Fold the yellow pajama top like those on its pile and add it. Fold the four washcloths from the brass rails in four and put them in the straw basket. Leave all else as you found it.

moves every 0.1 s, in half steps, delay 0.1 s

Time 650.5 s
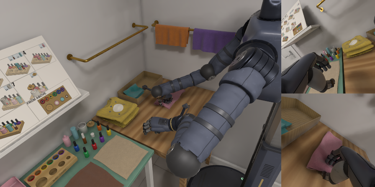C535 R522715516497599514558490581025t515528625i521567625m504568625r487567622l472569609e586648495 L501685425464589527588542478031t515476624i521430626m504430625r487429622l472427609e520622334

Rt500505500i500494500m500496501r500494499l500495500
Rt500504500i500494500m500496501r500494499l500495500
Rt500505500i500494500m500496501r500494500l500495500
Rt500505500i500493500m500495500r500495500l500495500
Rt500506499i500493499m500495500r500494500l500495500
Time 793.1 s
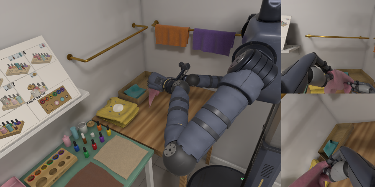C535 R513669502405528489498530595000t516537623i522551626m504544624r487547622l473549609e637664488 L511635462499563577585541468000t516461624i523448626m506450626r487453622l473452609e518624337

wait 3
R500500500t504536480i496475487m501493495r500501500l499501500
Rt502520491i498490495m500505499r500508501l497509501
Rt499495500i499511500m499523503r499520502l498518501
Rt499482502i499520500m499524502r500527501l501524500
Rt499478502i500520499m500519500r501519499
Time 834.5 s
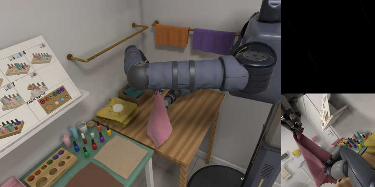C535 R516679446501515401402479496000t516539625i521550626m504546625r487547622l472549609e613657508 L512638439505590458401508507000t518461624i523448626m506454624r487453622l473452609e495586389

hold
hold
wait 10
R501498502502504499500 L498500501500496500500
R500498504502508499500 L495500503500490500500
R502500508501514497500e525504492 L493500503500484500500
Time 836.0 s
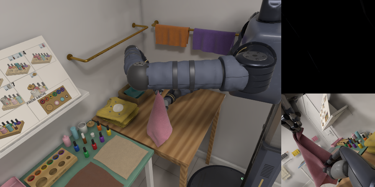C535 R515679446500515401402479497000t516539625i522550626m504546625r487547622l472549609e613657508 L511638440505590458401508506000t518461624i523448626m506454624r487453622l473452609e495586389

R501498511501520497500 L491498504501478502500
R502498513501524497500 L489498505501474502500
R502498514501524497500 L489500505501472502500
R502498514500526496500 L487500506501470502500
R501496515501526497500 L488500508501470502500e498496481
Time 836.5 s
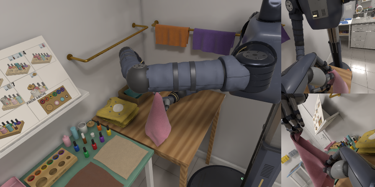C535 R515679449483517403403482514000t516539625i522550626m504546625r487547622l472549609e622659507 L509638441513591460401507486000t518461624i523448626m506454624r487453622l473452609e494586385

R501496515501526497500 L487500506501470502500e498494481
R501496517501526497500 L487498506501470502500
R503496516500526496500 L489498505501470502500
R503496516502528495500 L489500505501470502500
R501496515503528496500 L489500505501470502500
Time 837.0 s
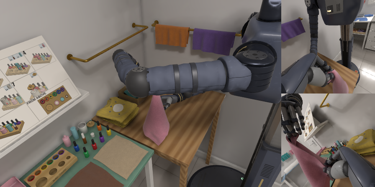C535 R514678453463518409407484534000t515539625i522551626m504546625r487547622l472549609e631660505 L506638443521591464408506462000t518461624i523448626m506454624r487453622l473452609e494586379

R501496515501526497500 L489500505501470502500
R499494516501524497500 L489500505500472500500
R501494515503522496500 L489500505500472500500e501494475
R501494517502520495500 L488500508501470502500
R501492520502520495500 L488500508501470502500
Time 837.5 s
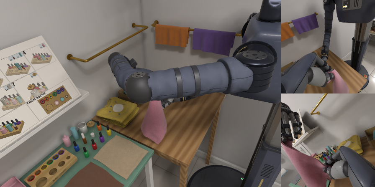C535 R514677459442522421418487556000t515540625i522551626m504546625r487547622l472549609e638660502 L503638445530591472423505436000t518461624i523448626m506454624r487453622l473452609e494586373

R499490521503520496500e501494517 L490500507503470501500
R500492518505520496500e501496517 L493500508503470501500
R499490521504520494500e501496511 L491502509501470502500
R501490520502518495500e503498505 L491502509501470502500
R501488520503518496500 L491502509501470502500
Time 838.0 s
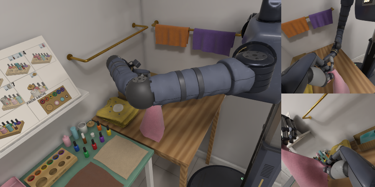C535 R513675464431526433428488569000t515540625i522551626m504546625r487547622l472549609e639659506 L501638447535592481441505419000t517461624i523448626m506454624r487453622l473452609e495586365

R501490520502520495500 L493502508501470502500
R501488520502520495500 L493500508501470502500
R501488520504520494500 L495502507503470501500
R501488520505520496500 L495502507503470501500e506494475
R501488520505518496500 L495502507503470501500e505488478
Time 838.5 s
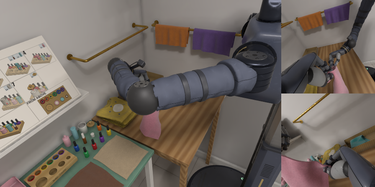C535 R513672471421532448443490581000t515540625i522551626m504546625r487547622l472549609e639659505 L499639450537593492468505405000t517460624i523448626m506453624r487453622l473452609e496585358

R499486521505514493500 L493500508503472501500e507494477
R500486522505508493500e489494519 L494502505503472501500e508498476
R498484523507506492500 L495504507503470501500e508494474
R498486523509506491500 L493504508504470500500e508492474
R498480523507506492500 L493502508504470500500e506490480
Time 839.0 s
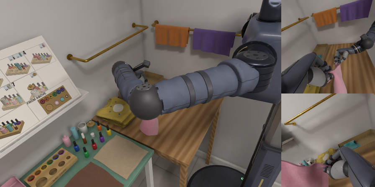C535 R513669477418539459451489587000t515540624i522551626m504546625r487547622l472549609e637659507 L497640452537593504494507400000t517460624i523448626m506453625r487453622l473452609e498584352

R501484520507506492500 L495502504504472500500e507494481
R500488513505504496500 L499500503503482501500
hold
hold
hold
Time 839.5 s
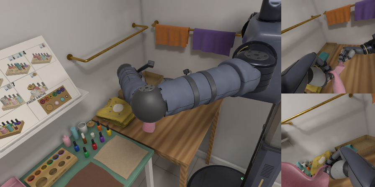C535 R512666481418546464454487588000t515540624i522551626m504546625r487547622l472549609e635658510 L496640454535593514513510401000t517460624i523448626m506453625r487453622l473452609e500582348

L500500500
hold
Re510512471
Re519520447
Re521520437
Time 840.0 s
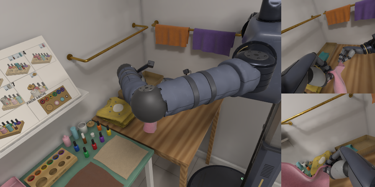C535 R512666481418545464454487588000t515540624i522551626m504546625r487547622l472549609e636658508 L496640454535593514513510401000t517460624i523448626m506453625r487453622l473452609e500582348

Re516516441
R500500500500502500500
hold
R501500502
hold
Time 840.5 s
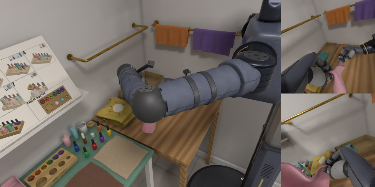C535 R512666481418546465455487588000t515540624i522551626m504546625r487547622l472549609e639662497 L496640454535593514513510401000t517460624i523448626m506453625r487453622l473452609e500582348

hold
hold
hold
hold
hold
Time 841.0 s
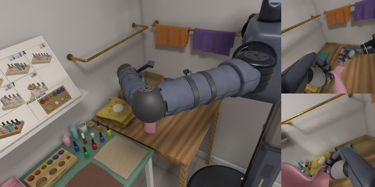C535 R512666481418546465455487588000t515540624i522551626m504546625r487547622l472549609e640662497 L496640454535593514513510401000t517460624i523448626m506453625r487453622l473452609e500582348

hold
hold
hold
hold
hold
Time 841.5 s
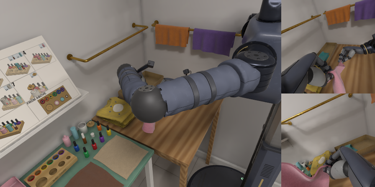C535 R512666481418546465455487588000t515540624i522551626m504546625r487547622l472549609e640662497 L496640454535593514513510401000t517460624i523448626m506453625r487453622l473452609e500582348

hold
hold
hold
hold
hold
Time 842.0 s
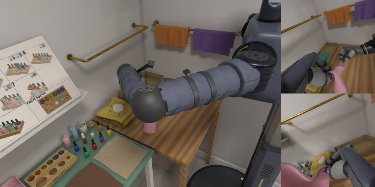C535 R512666481418546465455487588000t515540624i522551626m504546625r487547622l472549609e640662497 L496640454535593514513510401000t517460624i523448626m506453625r487453622l473452609e500582348

hold
hold
hold
hold
hold
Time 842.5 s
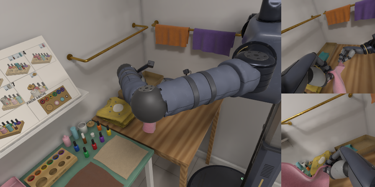C535 R512666481418546465455487588000t515540624i522551626m504546625r487547622l472549609e640662497 L496640454535593514513510401000t517460624i523448626m506453625r487453622l473452609e500582348

hold
hold
hold
hold
hold
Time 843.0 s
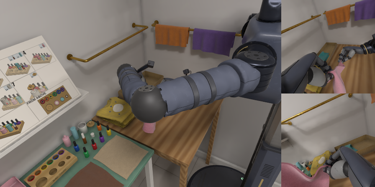C535 R512666481418546465455487588000t515540624i522551626m504546625r487547622l472549609e640662497 L496640454535593514513510401000t517460624i523448626m506453625r487453622l473452609e500582348

hold
hold
hold
hold
hold
